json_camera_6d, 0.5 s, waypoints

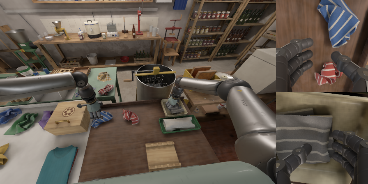R 318 142 870, 7 67 74, -95 26 -15, 35, tips 0 -27 145, 23 26 146, 0 25 147, -23 25 147. L -280 156 664, 0 69 72, -10 -72 69, 32, tips 0 26 145, 23 -24 147, 0 -24 146, -23 -24 147. Base. Camera 776, 0 -69 -73
{"right": {"position": [0.318, 0.142, 0.870], "rotation": [0.294, 0.693, -0.659, -0.954, 0.260, -0.152], "gripper": 0.035, "thumb": [0.000, -0.027, 0.145], "index": [0.023, 0.026, 0.146], "middle": [0.000, 0.025, 0.147], "ring": [-0.023, 0.025, 0.147]}, "left": {"position": [-0.280, 0.156, 0.664], "rotation": [-0.995, 0.074, -0.072, -0.103, -0.716, 0.691], "gripper": 0.032, "thumb": [0.000, 0.026, 0.145], "index": [0.023, -0.024, 0.147], "middle": [0.000, -0.024, 0.146], "ring": [-0.023, -0.024, 0.147]}, "base": [0.000, 0.000, 0.000]}

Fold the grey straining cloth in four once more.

{"right": {"position": [0.314, 0.153, 0.876], "rotation": [0.302, 0.690, -0.658, -0.951, 0.265, -0.158], "gripper": 0.035, "thumb": [0.000, -0.028, 0.145], "index": [0.023, 0.025, 0.147], "middle": [0.000, 0.025, 0.147], "ring": [-0.023, 0.026, 0.147]}, "left": {"position": [-0.280, 0.156, 0.664], "rotation": [-0.995, 0.074, -0.072, -0.103, -0.716, 0.691], "gripper": 0.032, "thumb": [0.000, 0.026, 0.145], "index": [0.023, -0.024, 0.146], "middle": [0.000, -0.024, 0.146], "ring": [-0.023, -0.024, 0.147]}, "base": [0.000, 0.000, 0.000]}
